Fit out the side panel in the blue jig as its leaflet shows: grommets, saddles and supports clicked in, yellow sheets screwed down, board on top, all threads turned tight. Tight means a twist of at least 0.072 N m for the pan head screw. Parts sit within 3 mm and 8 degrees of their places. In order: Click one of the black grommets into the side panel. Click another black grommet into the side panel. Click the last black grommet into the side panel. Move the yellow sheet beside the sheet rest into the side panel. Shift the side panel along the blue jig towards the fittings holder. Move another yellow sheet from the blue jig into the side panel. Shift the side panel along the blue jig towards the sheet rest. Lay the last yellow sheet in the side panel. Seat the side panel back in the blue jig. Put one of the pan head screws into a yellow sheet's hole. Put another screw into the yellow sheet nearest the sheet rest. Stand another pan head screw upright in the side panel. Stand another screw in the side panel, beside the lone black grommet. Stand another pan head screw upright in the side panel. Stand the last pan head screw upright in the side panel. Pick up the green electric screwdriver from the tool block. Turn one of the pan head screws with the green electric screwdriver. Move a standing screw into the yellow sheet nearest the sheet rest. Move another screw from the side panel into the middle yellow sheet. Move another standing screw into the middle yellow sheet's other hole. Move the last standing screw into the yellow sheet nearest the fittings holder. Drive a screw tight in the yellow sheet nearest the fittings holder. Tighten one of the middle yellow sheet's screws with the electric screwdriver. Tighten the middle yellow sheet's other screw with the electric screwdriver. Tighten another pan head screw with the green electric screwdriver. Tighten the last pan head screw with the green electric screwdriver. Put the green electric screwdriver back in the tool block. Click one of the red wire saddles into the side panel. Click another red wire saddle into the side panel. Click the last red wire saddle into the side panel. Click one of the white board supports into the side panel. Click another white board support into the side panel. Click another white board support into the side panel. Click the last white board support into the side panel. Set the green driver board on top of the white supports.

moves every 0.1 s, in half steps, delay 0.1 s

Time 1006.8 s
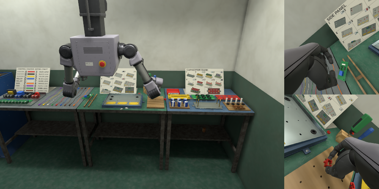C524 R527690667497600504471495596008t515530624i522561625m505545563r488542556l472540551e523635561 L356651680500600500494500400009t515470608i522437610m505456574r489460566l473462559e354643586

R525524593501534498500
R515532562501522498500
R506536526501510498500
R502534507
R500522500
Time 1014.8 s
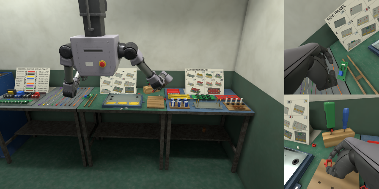C524 R533683684439579492503511599007t514530624i522561625m505545562r488542556l472540551e530626590 L356651680500600500494500400009t515470608i522437610m505456574r489460566l473462559e353643586

B500501501
B500508510
B501521527
B502535544
B503544555
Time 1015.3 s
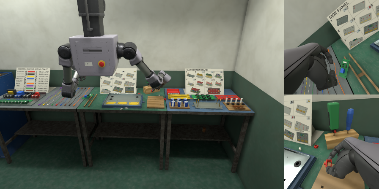C524 R529683686440579491500512599007t514530624i522561625m505545562r488542556l472540551e525626595 L352651678501600500496500400009t515470608i522437610m505456574r489460566l473462559e349643583

B503547559
B503544555
B502535544
B501523529
B500509512
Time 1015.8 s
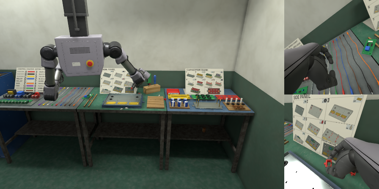C524 R471683707443579478478512597007t514530624i522561625m505545562r488542556l472540551e492626616 L300651661500600500518500402009t515470608i522437610m505456574r489460566l473462559e321643569

Rt506519494r500501500l500501500
hold
R500500500
hold
hold
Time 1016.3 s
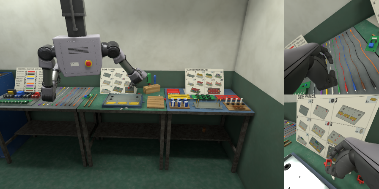C524 R467683708443579477477512597008t515530624i522561625m505545562r488543556l472540551e489626618 L297651658500600500520500402009t515470608i522437610m505456574r489460566l473462559e319643567

hold
R506502483502504484500
R511502468506508470500
R513504460507510467500
R514502462507510467500
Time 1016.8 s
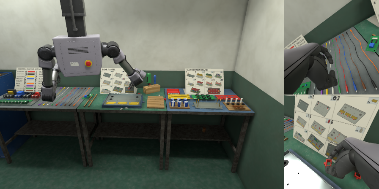C524 R468683706450584479480512597008t516530624i522561625m505545562r488543556l472540551e490629611 L297651659500600500520500402009t515470608i522437610m505456574r489460566l473462559e319643567

R512502464507510465500
R510504463505510464500
R510506461505510466500t503519494
R512504464507510467500
R512504464507510465500
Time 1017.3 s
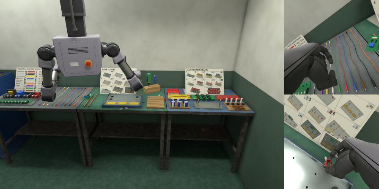C524 R473685695481598489495510599008t516530624i522561625m505545562r488543556l472540551e489634594 L297651658500600500520500402009t515470608i522437610m505456574r489460566l473462559e319643567

R512506462505510464500
R512508462505510464500
R512508464505510464500
R512508464505510464500
R512508462506510462500
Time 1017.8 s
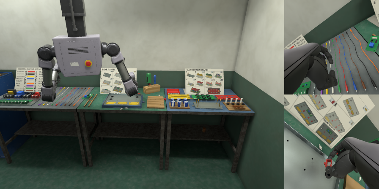C524 R477686686510599495506504600007t515530624i522561625m505545562r488543556l472540551e478640582 L297651658500600500520500402009t515470608i522437610m505456574r489460566l473462559e319643567

R512508464505510464500
R512510464505512464500
R514510464505512464500
R514508464505510464500
R514510464505510464500
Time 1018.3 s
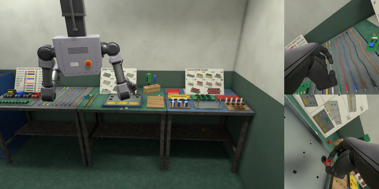C524 R482688675545589498517494598007t515530624i522561625m505545562r488543556l472540551e464643571 L297651658500600500520500402009t515470608i522437610m505456574r489460566l473462559e319643567

R511514468505510466500
R508526479504506476500
R505536489503502488500
R503526495501500496500
hold
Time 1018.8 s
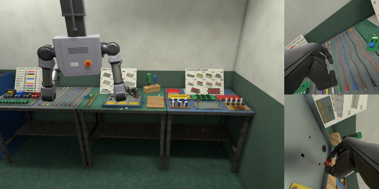C524 R486692668565576497521485597007t515530624i522561625m505545562r488543556l472540551e459643566 L297651658500600500520500402009t515470608i522437610m505456574r489460566l473462559e319643567

hold
hold
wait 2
R502498501
hold
hold
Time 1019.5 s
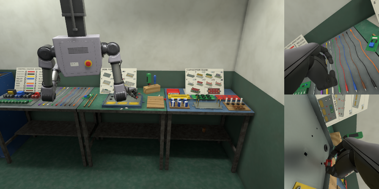C524 R486694667566575498521485597007t515530624i522561625m505545562r488543556l472540551e459643566 L297651658500600500520500402009t515470608i522437610m505456574r489460566l473462559e319643567

hold
R498506499501504498500
R498510501501506496500
R496512501501504498500
R498510499501504498500
R502508501
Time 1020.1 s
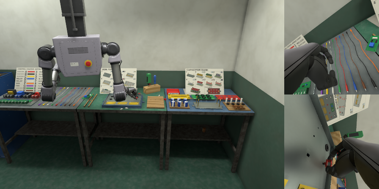C524 R486695667567574496524484596007t515530624i522561625m505545562r488543556l472540551e457644568 L297651658500600500520500402009t515470608i522437610m505456574r489460566l473462559e319643567

R502504501
R504504499
hold
R502506499
hold
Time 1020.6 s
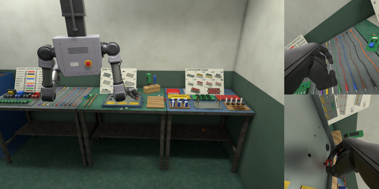C524 R486696668567574495525484595007t514531624i522561625m505545562r488543556l472540551e457644568 L297651658500600500520500402009t515470608i522437610m505456574r489460566l473462559e319643567

R501508498
hold
R502506499
hold
hold
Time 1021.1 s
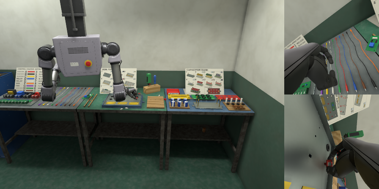C524 R486696668567574495525484595007t513531624i522561625m505545562r488543556l472540551e457644569 L297651658500600500520500402009t515470608i522437610m505456574r489460566l473462559e319643567

R501502496t507519494
R499498496
hold
R501502498
R501504498
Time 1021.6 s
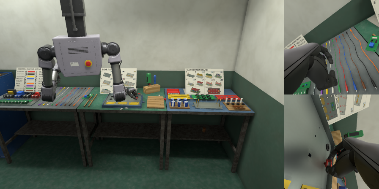C524 R486696667567574495525484595007t515531624i522561625m505545562r488543556l472540551e457644568 L297651658500600500520500402009t515470608i522437610m505456574r489460566l473462559e319643567

R502504499
R505504497
hold
R502506499
R501508498
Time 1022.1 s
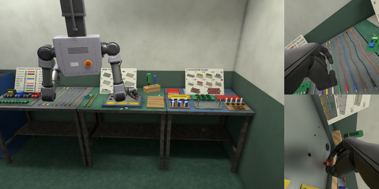C524 R486696667567574495525483595007t515531624i522561625m505545562r488543556l472540551e457644568 L297651658500600500520500402009t515470608i522437610m505456574r489460566l473462559e319643567

hold
hold
hold
R501502498
R499500502
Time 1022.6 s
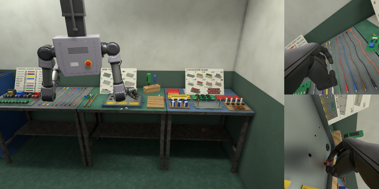C524 R486696667567574495525483595007t514531624i522561625m505545562r488543556l472540551e457644568 L297651658500600500520500402009t515470608i522437610m505456574r489460566l473462559e319643567

hold
R499502502
hold
R502502501
R504504501
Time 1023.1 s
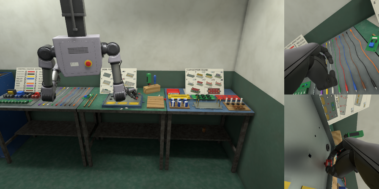C524 R486696668567574495525484595007t515531624i522561625m505545562r488543556l472540551e457644569 L297651658500600500520500402009t515470608i522437610m505456574r489460566l473462559e319643567

R504504499
hold
R502502501
hold
R502502501
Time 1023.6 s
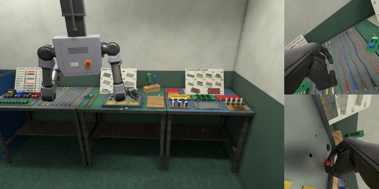C524 R486697668567574495525484595007t516530624i522561625m505545562r488543556l472540551e457644569 L297651658500600500520500402009t515470608i522437610m505456574r489460566l473462559e319643567

hold
hold
R500502500t503515496i499486495
R496502501t501505499i500495499
Rt500499500i500501500
hold
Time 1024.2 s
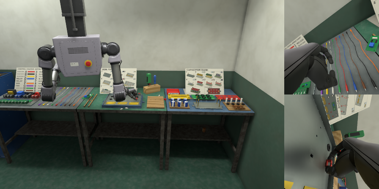C524 R486697668567574495525484595008t515530624i522561625m505545562r488543556l472540551e457644569 L297651658500600500520500402009t515470608i522437610m505456574r489460566l473462559e319643567

R500502500t501499500
R500500500i500501500
R500492500t500497500i500503500
R500484500501500502500t500495500i501506500m500499503r500499503l500499502
R502480501502502509500m500499506r500499505l501498505
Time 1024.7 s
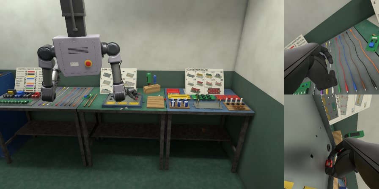C524 R485697668567574495525484595011t516528624i522563626m505545562r488543556l472540551e457644569 L297651658500600500520500402009t515470608i522437610m505456574r489460566l473462559e319643567

R504478499504502516500t500503500i500498500m500499511r500497510l501497508
R506484500507504520500t500506500m500500509
R507490498508506525500i500495500
R505494497507506527500t500505500i500495500r500500501
R505494497508504525500t500504500i500495500
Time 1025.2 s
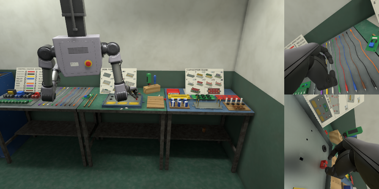C524 R486693668557582497529483594011t515528624i522564626m505543573r489540566l473537559e461643566 L297651658500600500520500402009t515470608i522437610m505456574r489460566l473462559e319643567

R505496497507504522500t500504500i500495500
R507498498506504524500t500504500i500495500
R506496500506506524500t500504500
R506496500507506522500t500501499i500498499
R505500497507504520500t500508498i499492497m500500499r500500499l500501499
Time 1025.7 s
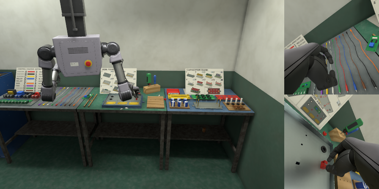C524 R487692667533594501538485591000t515535624i521557626m505544574r489540566l473537559e470641564 L297651658500600500520500402009t515470608i522437610m505456574r489460566l473462559e319643567

R505504497506502518500t500502500i500499500m500500501r500501500l500500501
R502510499503502511500t500505499i499495499m500500499r500500499l500501500
R501514498t501510497i499490496m500500497r500500497l500500498
R497516497t499498501i500503501m500499500r500500501l500500501
R499520498t501497502m500500501r500500501l500500501
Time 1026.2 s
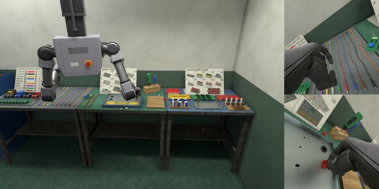C524 R487693667521598504542487590000t514540623i521550624m505544573r489540565l473538559e476639562 L297651658500600500520500402009t515470608i522437610m505456574r489460566l473462559e319643567

R499524496t502495502m500500502r500500502
R500530494t503495502i501505502
Rt504494502
Ri500506501
Rt505493502
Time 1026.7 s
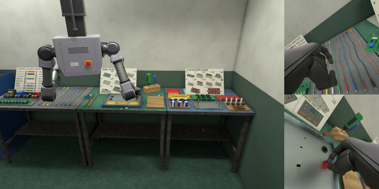C524 R487693667521598505542486590000t513540623i521553625m505543574r489540566l473538560e475639562 L297651658500600500520500402009t515470608i522437610m505456574r489460566l473462559e319643567

Ri500507502
R502528494t506489503i501509502
R501514496t506486503i501511502
R501498496t507484503i501513502
R500484500t506483503i500505501
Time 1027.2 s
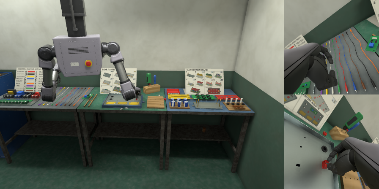C524 R487693667521598504542487590000t515539623i522562626m505543574r489540566l473538560e475639562 L297651658500600500520500402009t515470608i522437610m505456574r489460566l473462559e319643567

R499474502t501494501i500497500
R501478502t497505499i500495499
Rt496508499i500496499
hold
hold
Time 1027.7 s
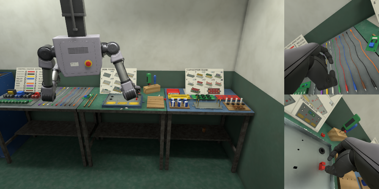C524 R487689667521598504542487590006t517531625i522561626m505543574r489540566l473538560e477638562 L297651658500600500520500402009t515470608i522437610m505456574r489460566l473462559e319643567

R506494547493488504500t499498499i500502500
R513490592487476509500t499494499i500506500
R519490610489472512500t500491500i501509500
R516496605493474513500
R517502602495476513500
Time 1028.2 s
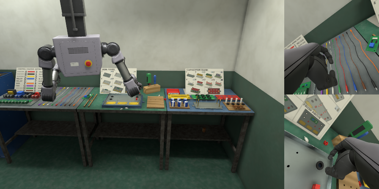C524 R489688683515599500529495595012t515528624i522565625m505543574r489540566l473538560e483638577 L297651659500600500520500402009t515470608i522437610m505456574r489460566l473462559e319643567

R520502605498478514500t500498500
R523504601505480514500
R523510595507482512500
R517524571508488510500
R510532542507494506500
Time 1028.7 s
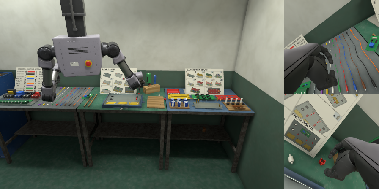C524 R495690713501600502508498600018t515523624i522569625m505543574r489540566l473538560e484634605 L297651658500600500520500402009t515470608i522437610m505456574r489460566l473462559e319643567

R504526516
hold
hold
hold
R498502499
hold
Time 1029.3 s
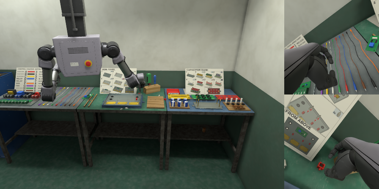C524 R496694716500600504507496600018t515523624i522569625m505543574r489540566l473538560e482633611 L297651658500600500520500402009t515470608i522437610m505456574r489460566l473462559e319643567

R498504499
hold
hold
hold
R496512499500498500500
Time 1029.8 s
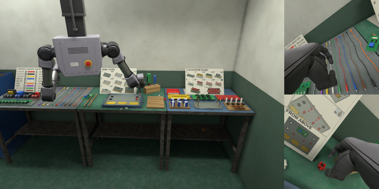C524 R495695716500600504507496600018t515523624i522569625m505543574r489540566l473538560e482633611 L297651658500600500520500402009t515470608i522437610m505456574r489460566l473462559e319643567

R492524500500496500500
R492528500
R496528499
R498526499
R498524499
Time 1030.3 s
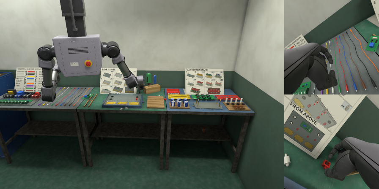C524 R494701716500600504505496600018t515523624i522569625m505543574r489540566l473538560e479634612 L297651658500600500520500402009t515470608i522437610m505456574r489460566l473462559e319643567

R500514500
hold
hold
R500500500t500502500i500499500
Rt500505500i500496500
Ri500496500
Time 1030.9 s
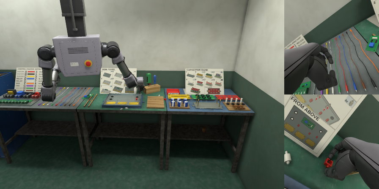C524 R494704716500600504505496600018t515523624i522569625m505543574r489540566l473538560e478634613 L297651658500600500520500402009t515470608i522437610m505456574r489460566l473462559e319643567

Rt500505500i500495500
Rt500504500i500495500
Rt500502500i500498500
Rt500505499i499496499m500500499r500500499
Rt501510497i499491497m500500497r500500497l500500497
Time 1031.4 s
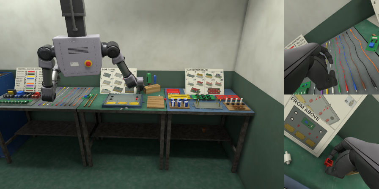C524 R494703716500600504505496600011t515528625i522564626m505543574r489540566l473538560e478634613 L297651658500600500520500402009t515470608i522437610m505456574r489460566l473462559e319643567

Rt501514495i499487495
Rt502513496i499487495m500500497r500500497
Rt503514496i499486495m500500497r500500497l500500498
Rm500500497l500500498
Ri499487496m500500497r500500497l500500498
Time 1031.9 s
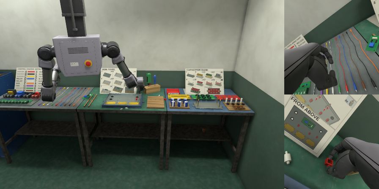C524 R494704716500600504505496600008t513530624i522563625m505544569r489540561l473538556e478634613 L297651658500600500520500402009t515470608i522437610m505456574r489460566l473462559e319643567

hold
Rm500500497r500501497l500501498
hold
R502498501m500500497r500501498l500501498
hold
hold
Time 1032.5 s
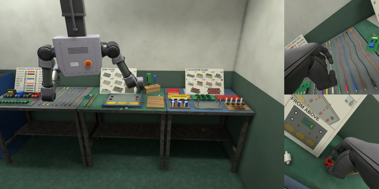C524 R494703716500600504505496600008t514530624i522563625m505544565r488541557l473539553e478634613 L297651658500600500520500402009t515470608i522437610m505456574r489460566l473462559e319643567

Rt505514496m500501499r500501499l500501499
hold
R500496500
R502486501
R502474501
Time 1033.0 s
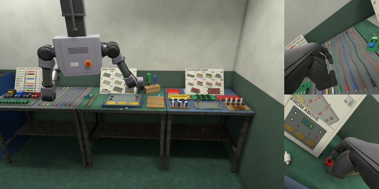C524 R494703716500600504505496600009t515530624i522563625m505545563r488542556l472540551e478634613 L297651658500600500520500402009t515470608i522437610m505456574r489460566l473462559e319643567

R502460501
R500464500
hold
hold
R500500500
